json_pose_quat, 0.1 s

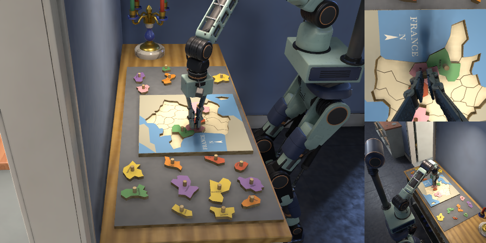R 527 289 854, 0 0 -100, 97 25 0, 10. Base. Camera 692 1477 1650, -8 -83 -55, -100 8 3
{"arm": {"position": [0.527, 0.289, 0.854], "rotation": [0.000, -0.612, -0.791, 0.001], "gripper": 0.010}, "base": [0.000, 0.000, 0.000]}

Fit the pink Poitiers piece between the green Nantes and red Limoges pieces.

{"arm": {"position": [0.526, 0.289, 0.853], "rotation": [0.001, -0.612, -0.791, 0.002], "gripper": 0.024}}
